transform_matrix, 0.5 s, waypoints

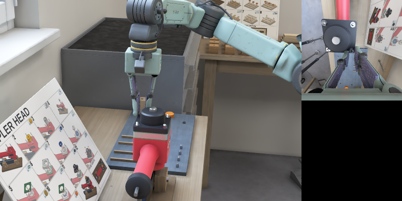R 727 105 201, 0 0 -100, 98 -22 0, 15. Base. Camera 843 1219 628, -11 -93 -34, -99 11 3
matrix: 0.216 0.976 0.003 0.727 0.976 -0.216 0.000 0.105 0.001 0.003 -1.000 0.201; gripper: 0.015
base: 0.000 0.000 0.000

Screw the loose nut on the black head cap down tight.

matrix: -0.587 0.809 0.001 0.734 0.809 0.587 0.005 0.106 0.003 0.004 -1.000 0.200; gripper: 0.008
